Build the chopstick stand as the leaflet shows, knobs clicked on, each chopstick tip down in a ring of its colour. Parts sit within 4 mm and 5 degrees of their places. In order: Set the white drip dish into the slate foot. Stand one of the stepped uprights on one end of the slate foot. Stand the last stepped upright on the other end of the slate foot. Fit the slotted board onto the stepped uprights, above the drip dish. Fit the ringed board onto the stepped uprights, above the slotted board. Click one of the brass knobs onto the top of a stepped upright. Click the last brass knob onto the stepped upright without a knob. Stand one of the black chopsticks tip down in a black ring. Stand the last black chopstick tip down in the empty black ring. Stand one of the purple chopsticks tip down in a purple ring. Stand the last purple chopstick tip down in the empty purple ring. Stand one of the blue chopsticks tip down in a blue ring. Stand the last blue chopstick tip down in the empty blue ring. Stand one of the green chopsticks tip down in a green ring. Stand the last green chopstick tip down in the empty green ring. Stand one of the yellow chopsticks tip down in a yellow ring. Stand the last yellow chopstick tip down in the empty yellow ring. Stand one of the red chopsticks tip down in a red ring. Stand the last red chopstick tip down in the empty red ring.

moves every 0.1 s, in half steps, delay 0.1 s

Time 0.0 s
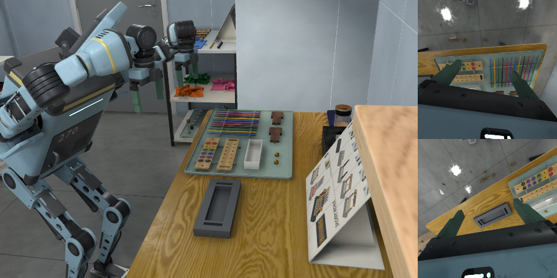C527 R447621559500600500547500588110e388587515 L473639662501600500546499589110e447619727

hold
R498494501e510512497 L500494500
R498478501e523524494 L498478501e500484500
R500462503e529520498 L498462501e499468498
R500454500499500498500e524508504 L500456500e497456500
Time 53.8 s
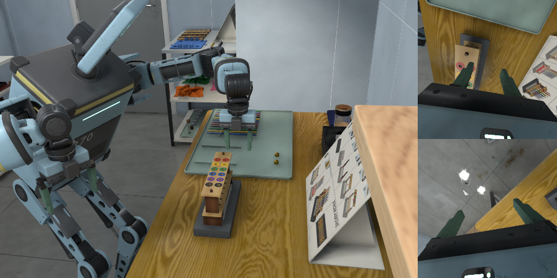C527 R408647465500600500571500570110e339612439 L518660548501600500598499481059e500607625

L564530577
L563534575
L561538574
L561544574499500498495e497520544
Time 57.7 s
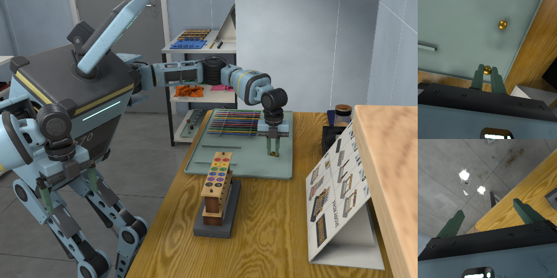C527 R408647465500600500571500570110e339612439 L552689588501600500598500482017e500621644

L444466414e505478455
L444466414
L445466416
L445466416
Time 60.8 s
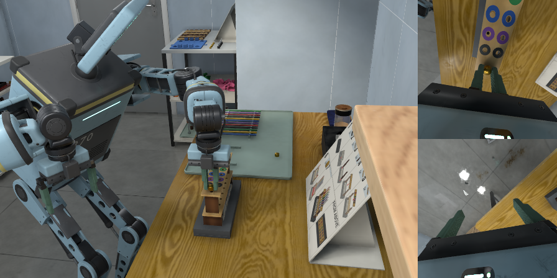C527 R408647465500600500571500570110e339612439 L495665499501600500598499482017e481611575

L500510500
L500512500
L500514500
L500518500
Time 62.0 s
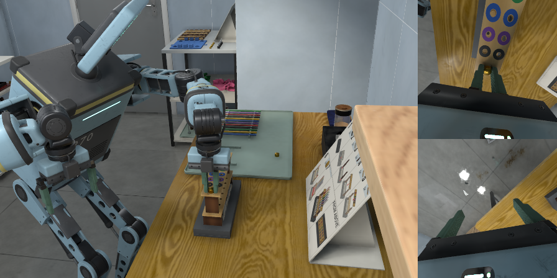C527 R408647465500600500571500570110e339612439 L495667499501600500598499482017e481612575

hold
L500498500
hold
hold
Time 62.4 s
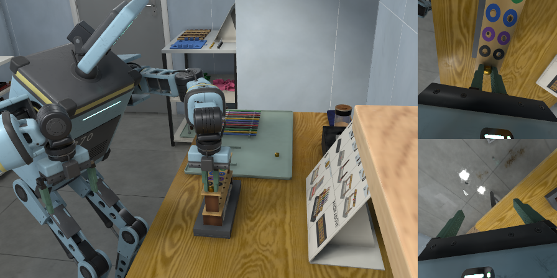C527 R408647465500600500571500570110e339612439 L495667499501600500598499482017e481612575

L500502500
L500504500500500500517
L500504500
hold
hold
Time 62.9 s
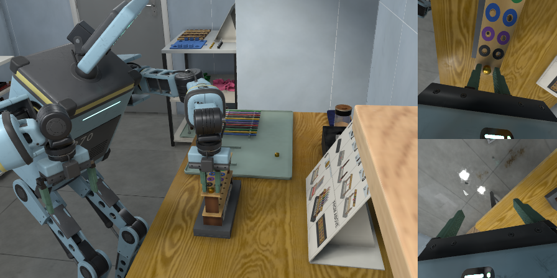C527 R408647465500600500571500570110e339612439 L495667499501600500598499482033e481612575

L500498500
L500484500
L502470506
L514460527e520472528
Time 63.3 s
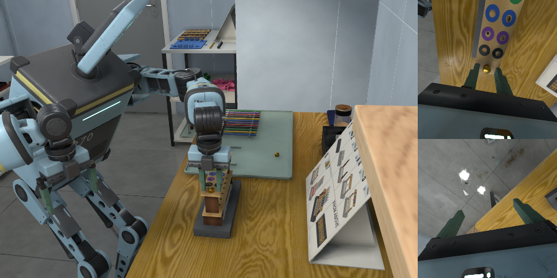C527 R408647465500600500571500570110e339612439 L495665499501600500598499482034e481612575

L530458553e536470551
L544466575e547474575
L549482587e550486585
L554488593e547490591
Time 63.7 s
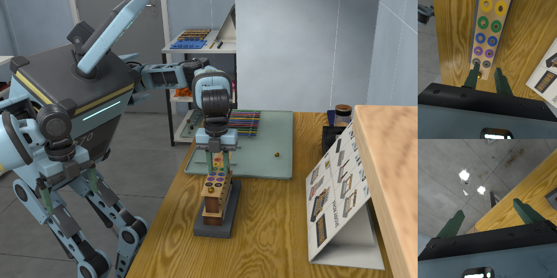C527 R408647465500600500571500570110e339612439 L502658511501600500598499482034e487606585

L554494593e540496588
L554502593e533498586
L552512591501502502500
L551520590
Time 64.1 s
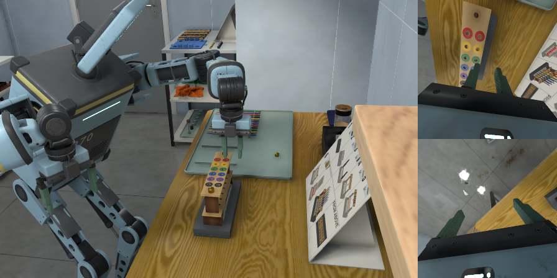C527 R408647465500600500571500570110e339612439 L512657529501600500598499482034e496605605

L553526588
L551532587
L550538585e507516573
L548540582e504512569
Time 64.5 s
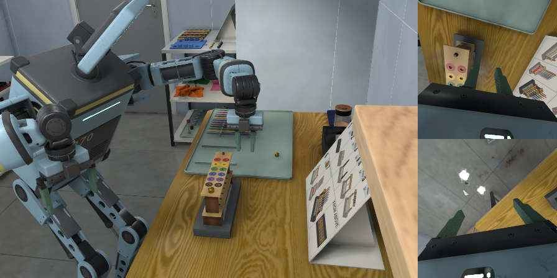C527 R408647465500600500571500570110e339612439 L525663550500600500598500481034e500609622

L548538582
L549542584
L550542585
L549542584
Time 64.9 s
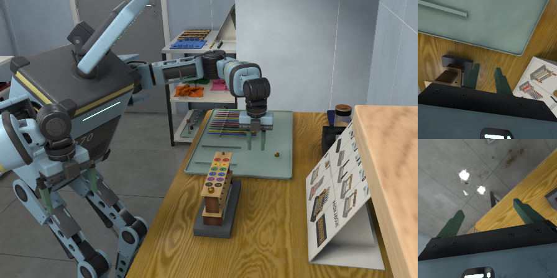C527 R408647465500600500571500570110e339612439 L535672569500600501598500481034e501613636

L550542585e493518552
L549542584499500498500e492514547
L548542582e491516543
L548546582e493518533
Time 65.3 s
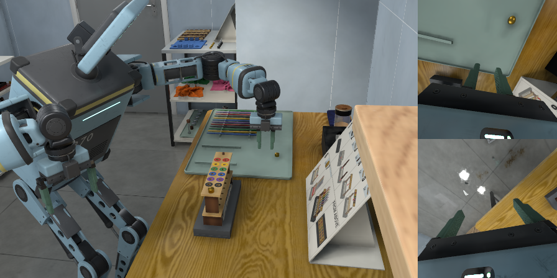C527 R408647465500600500571500570110e339612439 L545680585500600501598500481034e500617648

L548548579
L545546572
L538540564
L529532549
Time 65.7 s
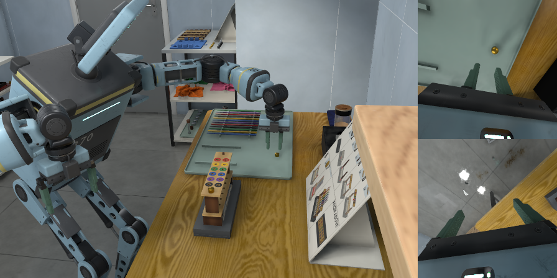C527 R408647465500600500571500570110e339612439 L555690602500600501598500481034e498622654

L519522533
L510510515
hold
L500500500
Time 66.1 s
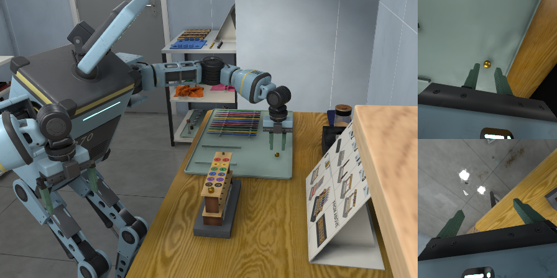C527 R408647465500600500571500570110e339612439 L559695610501600501598499481034e498625655

hold
L500502500
L500512500
L500522500
L500526500
L500526500
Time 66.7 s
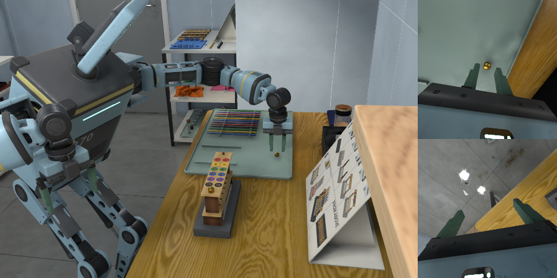C527 R408647465500600500571500570110e339612439 L559697610501600501598500481034e498626655

L500520500
L500512500500498500500
hold
L499502498
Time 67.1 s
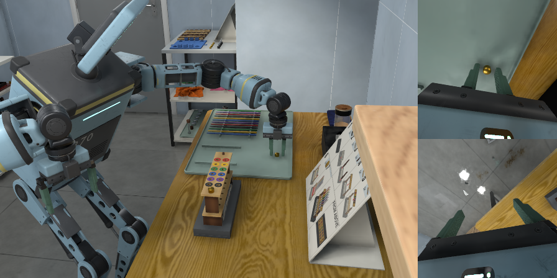C527 R408647465500600500571500570110e339612439 L559702610501600501598500481034e498628654

hold
hold
L500500500500500500466
hold
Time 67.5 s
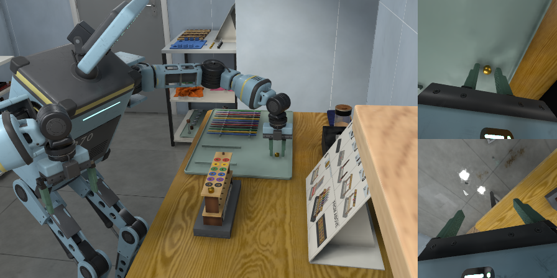C527 R408647465500600500571500570110e339612439 L559702610501600501598499482034e498628654

hold
hold
L500498500
L500484500
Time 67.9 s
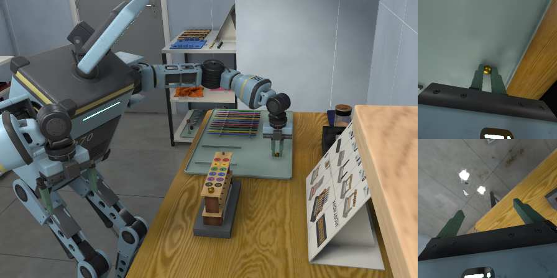C527 R408647465500600500571500570110e339612439 L559702610501600501598499482017e498628654

L499466498
L487446487e499468508
L474432474
L457432455
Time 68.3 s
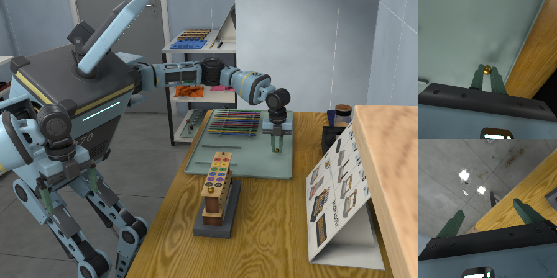C527 R409647465500600500571500570110e339612439 L558695609501600501598499482017e498624655

L443442441
L435448434
L432450431
L432454431e507478479
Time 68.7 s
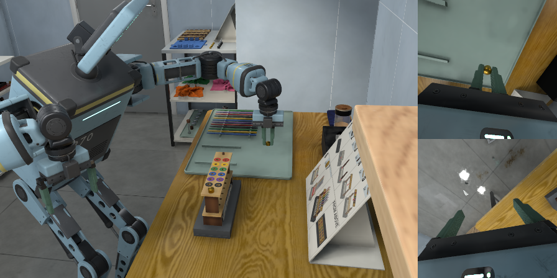C527 R408647465500600500571500570110e339612439 L549683599501600501598499482017e497619657

L432454431501502502500e506470475
L432452431
L434452430
L431456430
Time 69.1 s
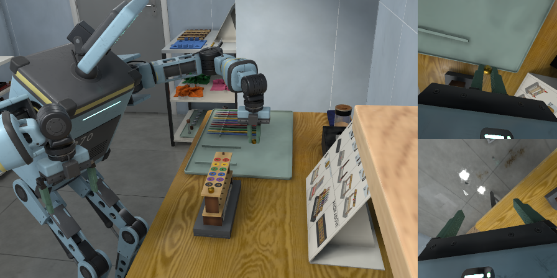C527 R408647465500600500571500570110e339612439 L532671582501600501598499481017e498613652

L433456428
L433460428e504470448
L431468430
L438486435
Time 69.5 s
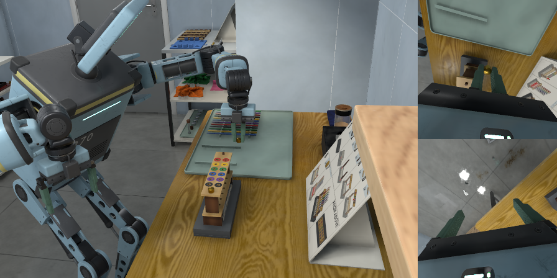C527 R408647465500600500571500570110e339612439 L518662566501600501598499481017e500608642

L448502444
L466516463
L482518481500500500500
L493514495
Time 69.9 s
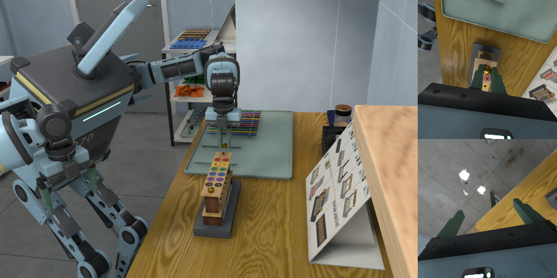C527 R408647465500600500571500570110e339612439 L506662554501600500598499481017e500607632

hold
hold
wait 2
L502502499
L502504499
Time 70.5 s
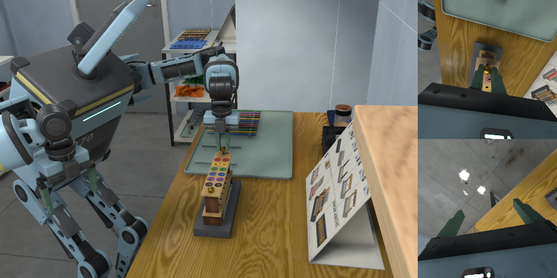C527 R408647465500600500571500570110e339612439 L505663554501600501598499481017e501608631

L500506500
L500506500
L500508500
L500510500
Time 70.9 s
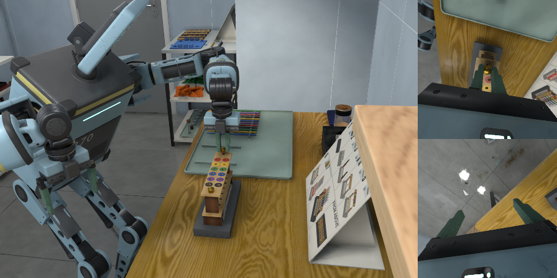C527 R408647465500600500571500570110e339612439 L506664553501600500598499481017e501608631

L500510500
L500510500
L500512500
L500514500
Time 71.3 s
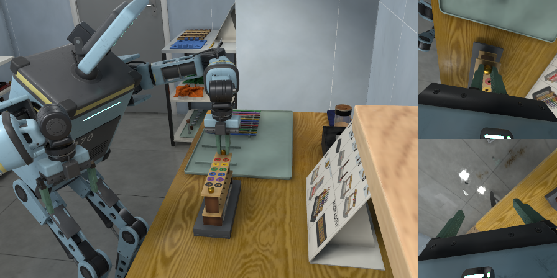C527 R408647465500600500571500570110e339612439 L505667553501600501598499481017e501610631

L501518502
L501522502
L501522502
hold
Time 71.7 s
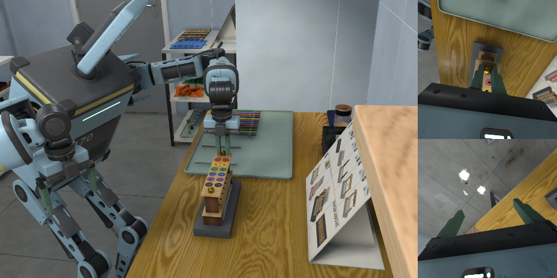C527 R408647465500600500571500570110e339612439 L505667553501600500598499481017e501610631

L501514502
L501506502
L501498502e499492498
L501492502e498490501
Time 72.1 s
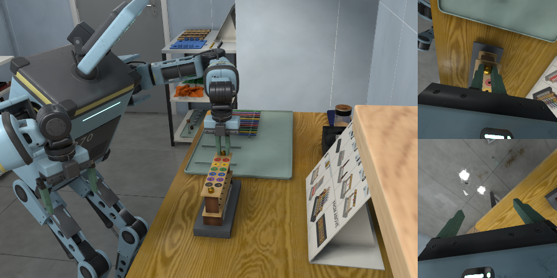C527 R408647465500600500571500570110e339612439 L505667553501600500598499481017e501610631

L500492500e499492498
hold
hold
hold
hold
